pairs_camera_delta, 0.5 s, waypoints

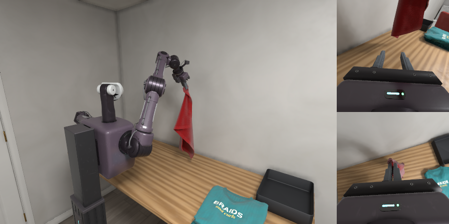R 120 -171 1202, 41 66 63, 65 28 -71, 3. L -138 225 1413, 94 33 6, -2 24 -97, 44. Base. Camera 779, 0 -97 -24

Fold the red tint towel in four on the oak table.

R: position x=+0 y=+0 z=+0 rotation rx=+0.1 ry=+0.1 rz=+0.1 grip=-2 | L: position x=+0 y=+0 z=+0 | base forward=+0 left=+0 turn_left=+0.0
